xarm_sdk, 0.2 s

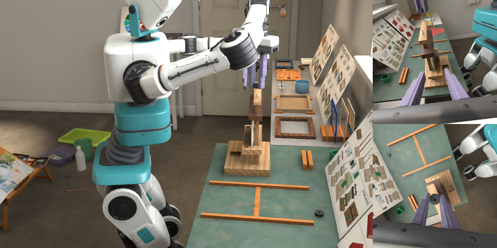R 435 -96 340, -1 -1 -100, -68 73 1, 26. L 496 196 237, -24 -83 -50, -96 27 0, 50. Base. Camera 62 -1485 796, 8 92 -38, 99 -11 -4
right.set_servo_cartesian([434.9, -96.0, 339.8, 179.7, -0.8, -136.8])
right.set_gripper_position(171)
left.set_servo_cartesian([495.8, 196.0, 236.7, -179.9, -60.0, -105.9])
left.set_gripper_position(333)
base.move(0.0, 0.0, 0.0)

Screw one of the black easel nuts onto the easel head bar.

right.set_servo_cartesian([441.3, -84.1, 327.6, 179.9, -0.1, -136.1])
right.set_gripper_position(0)
left.set_servo_cartesian([495.9, 196.0, 236.7, -179.8, -60.0, -105.9])
